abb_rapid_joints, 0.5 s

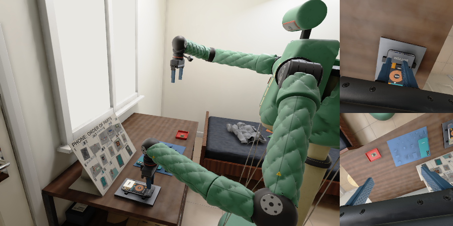R joints 93 22 -82 106 -85 98 -96, 681 82 504, 0 0 -100, 0 100 0, 110. L joints 4 56 -17 106 54 -88 31, 607 524 64, 0 0 -100, -14 99 0, 24. Torso joints 826. Camera 261 1160 720, 36 -86 -36, -91 -41 6
T_ROB_R: MoveAbsJ [92.6,22.0,-81.7,106.0,-85.5,98.1,-95.6], vmax, fine, tool0;
T_ROB_R: g_MoveTo 110.0;
T_ROB_L: MoveAbsJ [4.1,56.5,-17.4,106.2,54.4,-88.4,31.3], vmax, fine, tool0;
T_ROB_L: g_MoveTo 24.2;
Set_torso [826.2];

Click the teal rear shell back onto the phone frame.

T_ROB_R: MoveAbsJ [92.5,21.9,-81.8,105.9,-85.5,98.1,-95.6], vmax, fine, tool0;
T_ROB_L: MoveAbsJ [14.2,48.1,-24.7,105.0,49.2,-95.0,34.6], vmax, fine, tool0;
T_ROB_L: g_MoveTo 89.4;
